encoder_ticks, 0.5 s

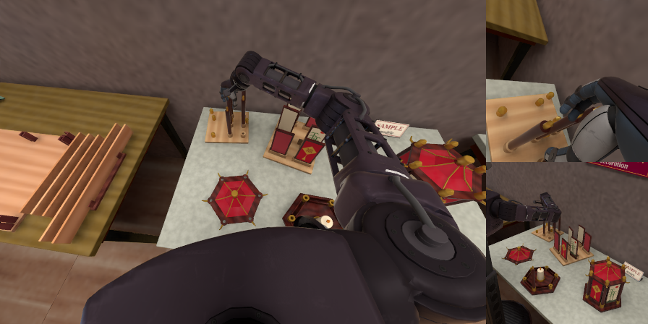R joints 69 31 -70 82 56 -62 25, 612 -69 247, -1 0 -100, 90 43 -1, 41, tips 12 13 104, 20 66 105, 5 66 105, -8 34 55, -18 33 50. Torso joints 751. Base. Camera 115 -15 693, 46 -10 -88, -21 -98 0
2830,2397,1250,2985,2689,1346,2332,41,12,13,104,20,66,105,5,66,105,-8,34,55,-18,33,50,751,0,0,2048

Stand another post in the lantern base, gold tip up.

2837,2347,1225,2899,2662,1376,2356,41,12,13,104,20,66,105,5,67,105,-8,34,55,-17,33,49,752,0,0,2048
